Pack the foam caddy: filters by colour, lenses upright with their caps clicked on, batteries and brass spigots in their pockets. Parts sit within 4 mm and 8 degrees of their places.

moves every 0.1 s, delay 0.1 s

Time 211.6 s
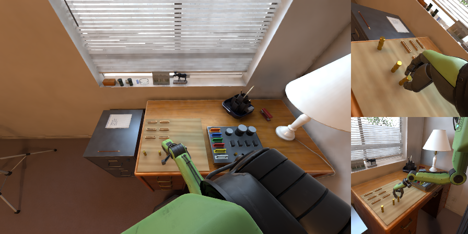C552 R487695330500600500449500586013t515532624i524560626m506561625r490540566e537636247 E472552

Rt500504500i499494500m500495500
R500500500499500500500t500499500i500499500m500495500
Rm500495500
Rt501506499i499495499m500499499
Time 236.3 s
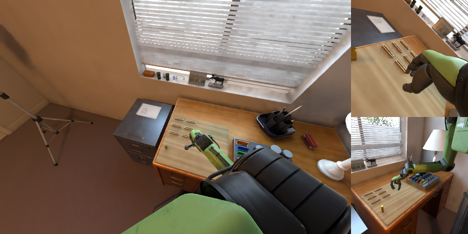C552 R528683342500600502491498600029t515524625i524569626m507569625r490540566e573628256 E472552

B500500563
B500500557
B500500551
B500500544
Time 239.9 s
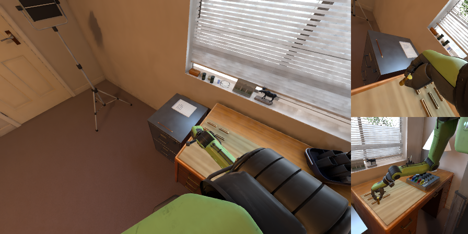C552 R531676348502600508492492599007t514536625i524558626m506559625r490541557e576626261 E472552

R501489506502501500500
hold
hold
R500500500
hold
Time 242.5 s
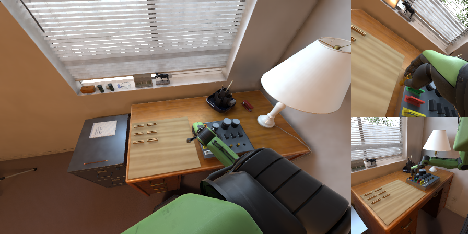C552 R531673350502600510493490599007t514536625i524558626m506558625r490543556e579625260 E472552

B500500424
B500500428
B500500433
B500500438
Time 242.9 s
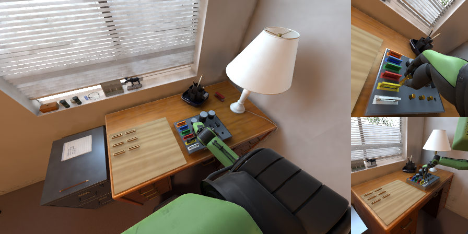C552 R531673350502600510493490599007t514536625i524558626m506558625r490543556e579625260 E472552

B500500444
B500500451
R499499500 B500500457
B500500464
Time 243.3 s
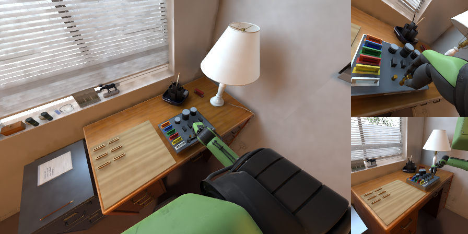C552 R531673350502600510493490599007t514536625i524558626m506558625r490543556e578625261 E472552

B500500471
R499500500 B500500479
B500500486
R499500501
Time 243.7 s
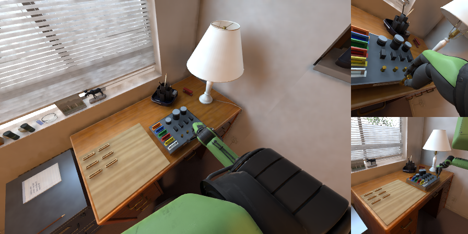C552 R531673350502600510493491599007t514536625i524558626m506558625r490543556e578625262 E472552

hold
hold
hold
hold
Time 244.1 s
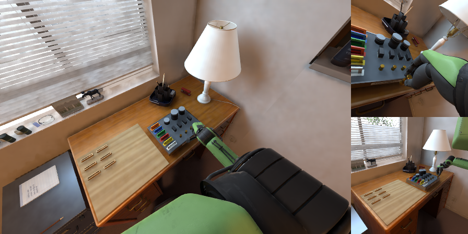C552 R531673350502600510493491599007t514536625i524558626m506558625r490543556e577625262 E472552

R503496513501503500500
R506494527502505500500
R509501539501508500500
R511510547499511500500
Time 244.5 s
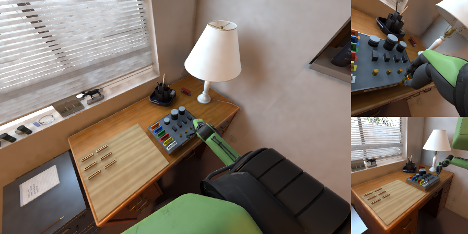C552 R533673360502599511500489599007t514536625i524558626m506558625r490543556e574626269 E472552

R512516550498512501500
R512519548498511502500
R511519539498509502500
R509517529498507502500
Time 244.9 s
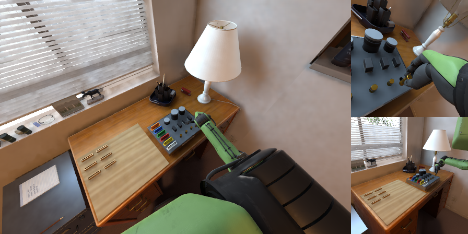C552 R538681380502600507516493598007t514536625i524558626m506558625r490543556e563626285 E472552

R506512516499504501500
R503507507
R502502502500500500500
hold
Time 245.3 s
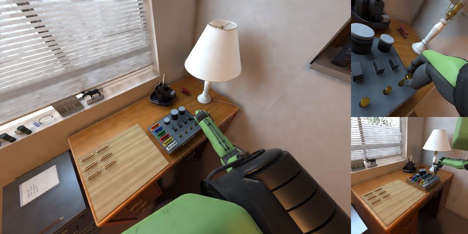C552 R539685384501600505520495598007t514536625i524558626m506558625r490543556e559625289 E472552

hold
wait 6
R500500499
R500501499500501500500
R500502500
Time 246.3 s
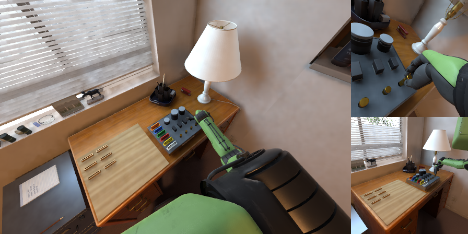C552 R539685384501600505520495598007t514536625i524558626m506558625r490543556e560625289 E472552

R500503500500500500500
R500504500
R500505500
R500505500500500500500
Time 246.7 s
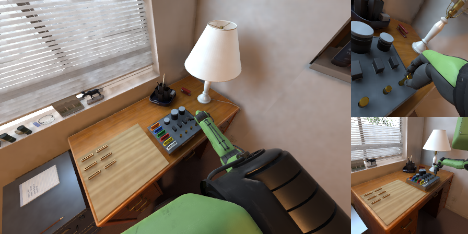C552 R539687384501600505520495598007t514536625i524558626m506558625r490543556e559625289 E472552

R500505499500499500500
R499505499
R500506500
R500505500t505516494i498489496
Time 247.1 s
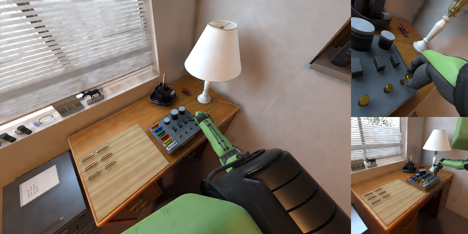C552 R539689384500600505519495598007t514536625i524558626m506558625r490543556e558625289 E472552

R499504500500499500500
R500505500
R500505500
R499505500
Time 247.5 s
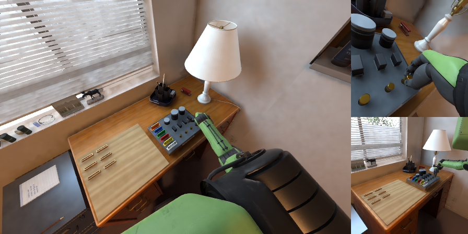C552 R539692384500600505518495598006t515536624i525558626m506558625r490543556e557626290 E472552

R499505500500499500500
R500505500t503515495
R500504499
R500503499
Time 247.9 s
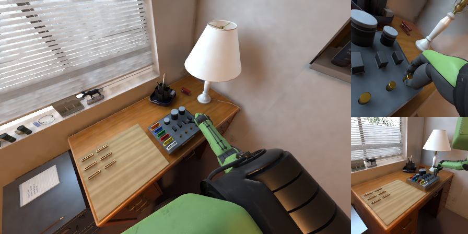C552 R539694384500600505517496598006t515536624i525558626m506558625r490543556e556626290 E472552

hold
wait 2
Rt502508498i498494498m500497499
Rt501500500i500499500m500499500
R500499500t500499500i500502500m500502500
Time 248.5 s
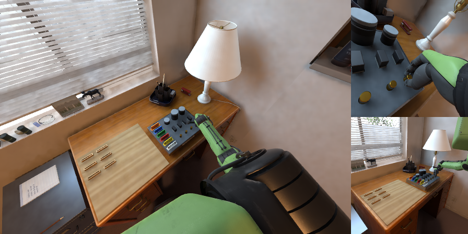C552 R539695384500600505517495598008t514535625i525558626m506559625r490543556e556626290 E472552

R500497500t500498500i500503500m500503500
R500492500501500500500t500497500i500504500m500504500
R500485499501500499500t500493500i500506500m500506500r500499502
R503475495502501498500t500495500i499505500r500498506
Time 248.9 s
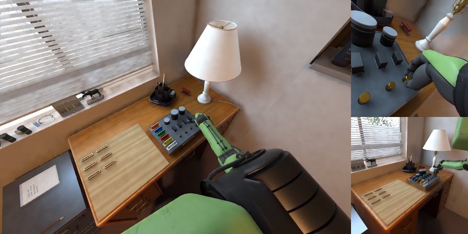C552 R539691384501600505517495598017t514531625i525563626m506564625r490543556e558626289 E472552

R507466490503501498500i499502499m500501500r500497507
R512463484503501497500t501492499i499508499m500507500r500498506
R515466480503502497500t501491500i499509500m500508500r500500504
R513476482502502498500r500500503
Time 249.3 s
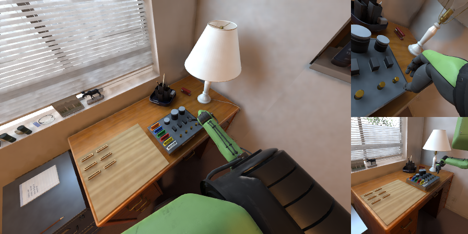C552 R545676378504599510519489598033t515523624i524572625m506571625r490540564e570624283 E472552

R509486487501502498500t500496500m500503500
R504494493
hold
hold
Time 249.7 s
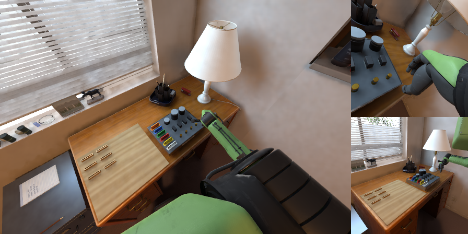C552 R547672375506599511521488597040t515519624i523574626m506574625r490540566e576622280 E472552

hold
hold
R500500500
hold
